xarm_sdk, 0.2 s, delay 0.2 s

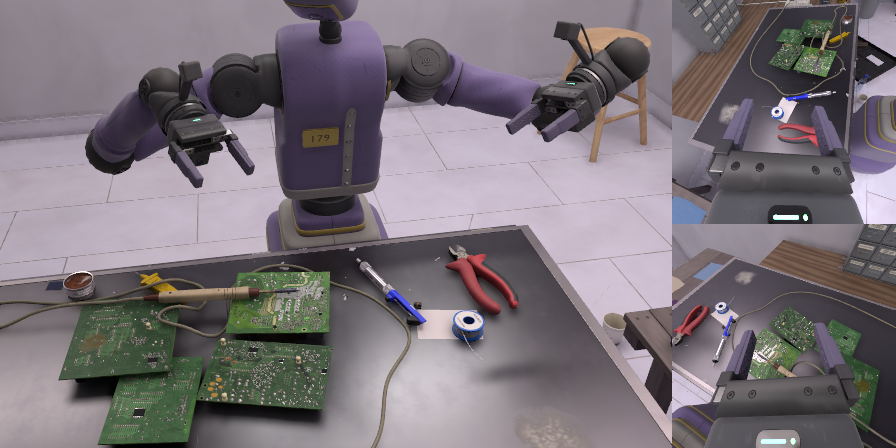R 386 -193 301, 84 42 -35, 49 -86 12, 68. L 395 237 327, 32 -87 -37, -93 -23 -28, 68. Camera 1182 -161 735, -82 12 -56, 16 99 -2
right.set_servo_cartesian([386.4, -193.3, 300.8, 160.7, -68.5, 47.4])
right.set_gripper_position(850)
left.set_servo_cartesian([395.2, 236.8, 327.0, -142.6, -62.4, -110.3])
left.set_gripper_position(850)

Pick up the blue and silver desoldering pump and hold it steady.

right.set_servo_cartesian([408.1, -163.5, 283.5, 166.5, -65.1, 40.8])
right.set_gripper_position(575)
left.set_servo_cartesian([403.8, 223.9, 313.8, -157.8, -61.6, -94.5])
left.set_gripper_position(0)
